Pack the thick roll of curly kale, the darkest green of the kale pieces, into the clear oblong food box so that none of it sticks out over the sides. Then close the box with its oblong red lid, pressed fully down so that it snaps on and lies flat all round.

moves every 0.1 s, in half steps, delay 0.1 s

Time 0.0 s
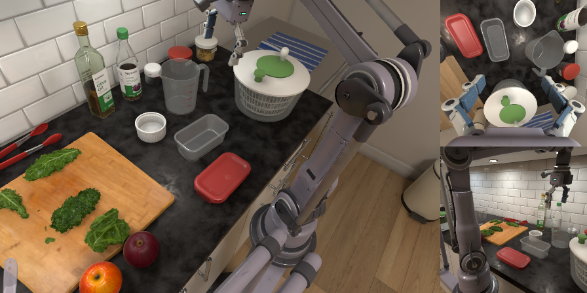C548 R510598419485599503443489582106

hold
R496502495
R487506486498498501495
R473514471496494502500
R457524456496492502500
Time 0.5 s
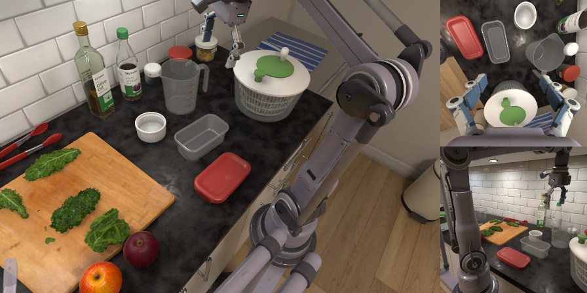C548 R507600416484599501442490581101

R447530443495490503500
R438534434493490503494
R434536429491488504500
R433538427492488506500
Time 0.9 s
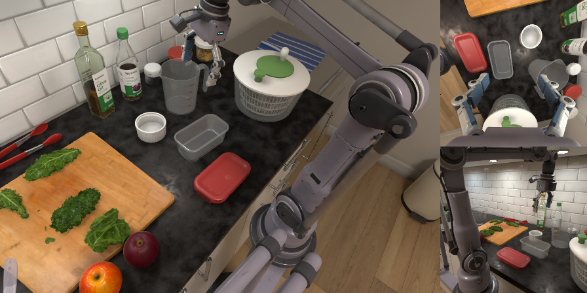C548 R494607402483598495436492576095

R433536427494488505500
R434536429494488505495
R432536430492488506500
R432536430492488506500
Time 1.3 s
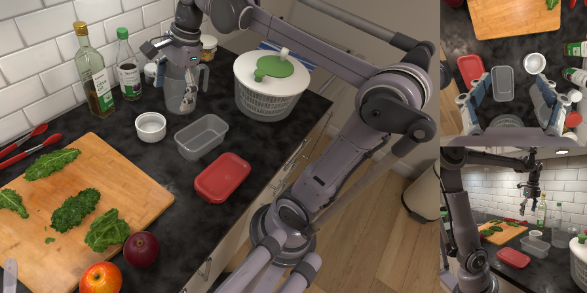C548 R479616386480597489429493571090

R434536429492488506500
R434536429492488506495
R431536428492488506500
R432536430494490507500
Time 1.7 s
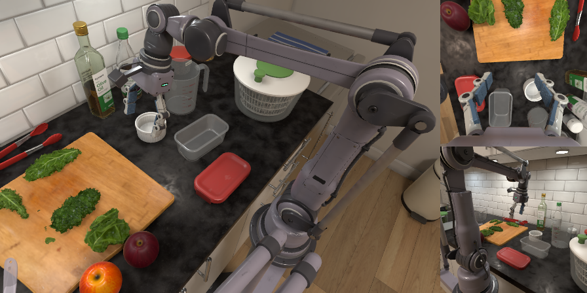C548 R465624371477596481424494564085

R434536429494490507500
R432536430493488508494
R432536430493488508500
R434536429493488508500
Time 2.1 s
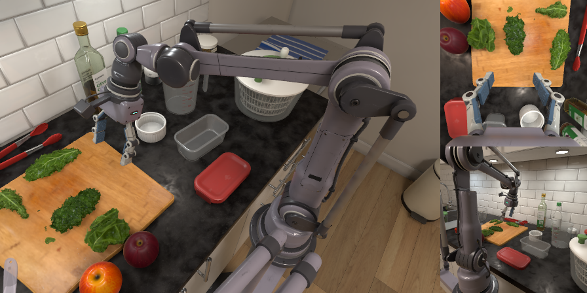C548 R450632355474593475419493558079

R438534434494490507500
R443530438494490505500
R454522453495492504500
R470514470497496503500
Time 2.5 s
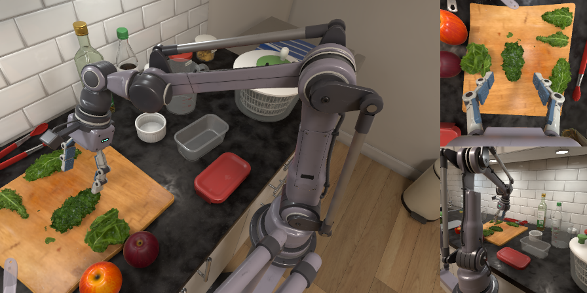C548 R438638342473591470415492552079

R486508484
hold
hold
hold
hold
